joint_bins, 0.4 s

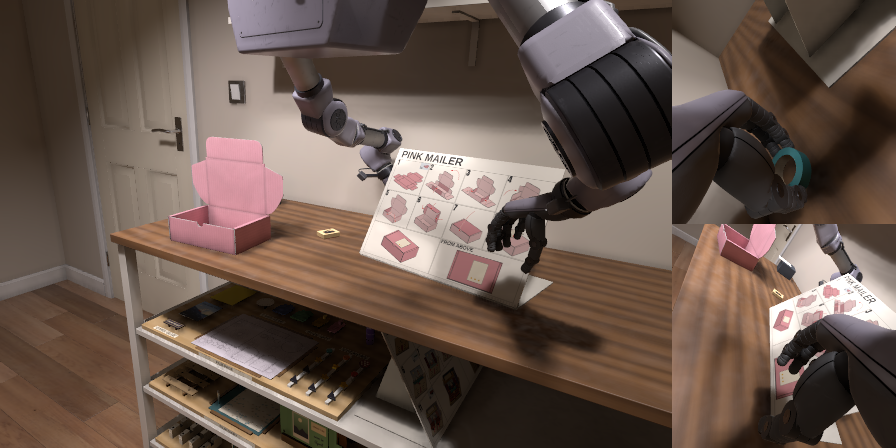R joints -36 44 130 77 -57 -63, 240 -240 938, 5 20 -98, 25 94 21, 58, tips 15 10 124, 24 83 125, 5 83 125, -14 83 122, -36 84 109. L joints 34 10 45 48 -75 -106, 565 270 831, 19 1 -98, -8 100 0, 38, tips 15 -17 124, 22 -68 126, 5 -71 125, -12 -63 122, -36 -87 110. Torso joints 672. Base. Camera -498 -587 1217, 65 71 -29, 74 -67 2

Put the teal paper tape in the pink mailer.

129 128 128 128 128 128 154 128 128 128 128 128 128 128 128 128 128 128 128 128 128 128 67 144 242 140 96 173 62 128 129 129 128 129 128 128 128 128 128 128 128 128 128 128 128 128 128 128
